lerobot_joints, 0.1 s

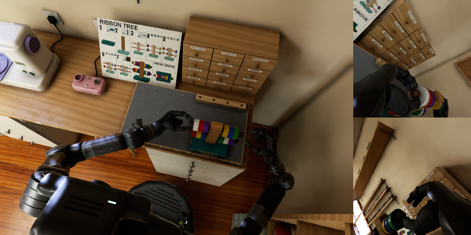R joints 11 25 12 74 138 -72 -29, 463 -282 206, 3 99 16, 86 -11 50, 30, tips 15 25 124, 24 69 125, 6 69 125, -10 40 66, -21 39 60. L joints 20 32 -50 118 -3 -21 137, 425 -37 210, 16 -99 4, -98 -15 16, 22, tips 15 -27 125, 24 -63 125, 6 -64 126, -10 -42 56, -22 -42 51. Torso joints 319. Base. Camera 100 -119 1059, 36 15 -92, 38 -93 0
{"right_j1.pos": 11.4, "right_j2.pos": 24.7, "right_j3.pos": 11.8, "right_j4.pos": 73.7, "right_j5.pos": 138.3, "right_j6.pos": -72.4, "right_j7.pos": -28.8, "right_grip.pos": 31, "right_thumb_x.pos": 15.1, "right_thumb_y.pos": 24.8, "right_thumb_z.pos": 124.0, "right_index_x.pos": 24.1, "right_index_y.pos": 69.2, "right_index_z.pos": 125.4, "right_middle_x.pos": 6.1, "right_middle_y.pos": 69.4, "right_middle_z.pos": 125.1, "right_ring_x.pos": -9.9, "right_ring_y.pos": 40.1, "right_ring_z.pos": 65.7, "right_little_x.pos": -21.5, "right_little_y.pos": 39.0, "right_little_z.pos": 59.8, "left_j1.pos": 19.9, "left_j2.pos": 32.2, "left_j3.pos": -49.8, "left_j4.pos": 118.3, "left_j5.pos": -3.3, "left_j6.pos": -20.8, "left_j7.pos": 136.7, "left_grip.pos": 23, "left_thumb_x.pos": 14.6, "left_thumb_y.pos": -26.9, "left_thumb_z.pos": 124.8, "left_index_x.pos": 24.0, "left_index_y.pos": -63.3, "left_index_z.pos": 125.4, "left_middle_x.pos": 6.2, "left_middle_y.pos": -64.2, "left_middle_z.pos": 125.6, "left_ring_x.pos": -10.0, "left_ring_y.pos": -42.5, "left_ring_z.pos": 56.1, "left_little_x.pos": -22.1, "left_little_y.pos": -42.1, "left_little_z.pos": 50.7, "t1.pos": 319.0, "forward.pos": 0.0, "left.pos": 0.0, "turn_left.pos": 0.0}

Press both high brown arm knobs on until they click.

{"right_j1.pos": 7.1, "right_j2.pos": 24.2, "right_j3.pos": 12.3, "right_j4.pos": 79.5, "right_j5.pos": 137.6, "right_j6.pos": -64.7, "right_j7.pos": -23.0, "right_grip.pos": 31, "right_thumb_x.pos": 15.3, "right_thumb_y.pos": 24.8, "right_thumb_z.pos": 124.0, "right_index_x.pos": 24.1, "right_index_y.pos": 69.3, "right_index_z.pos": 125.4, "right_middle_x.pos": 6.0, "right_middle_y.pos": 69.1, "right_middle_z.pos": 125.1, "right_ring_x.pos": -10.0, "right_ring_y.pos": 40.2, "right_ring_z.pos": 65.5, "right_little_x.pos": -21.1, "right_little_y.pos": 39.1, "right_little_z.pos": 59.3, "left_j1.pos": 19.9, "left_j2.pos": 32.2, "left_j3.pos": -49.8, "left_j4.pos": 118.3, "left_j5.pos": -3.3, "left_j6.pos": -20.8, "left_j7.pos": 136.7, "left_grip.pos": 31, "left_thumb_x.pos": 14.6, "left_thumb_y.pos": -23.7, "left_thumb_z.pos": 124.8, "left_index_x.pos": 24.0, "left_index_y.pos": -68.4, "left_index_z.pos": 125.4, "left_middle_x.pos": 6.2, "left_middle_y.pos": -69.7, "left_middle_z.pos": 125.6, "left_ring_x.pos": -10.0, "left_ring_y.pos": -40.4, "left_ring_z.pos": 60.7, "left_little_x.pos": -21.6, "left_little_y.pos": -40.5, "left_little_z.pos": 55.4, "t1.pos": 319.0, "forward.pos": 0.0, "left.pos": 0.0, "turn_left.pos": 0.0}
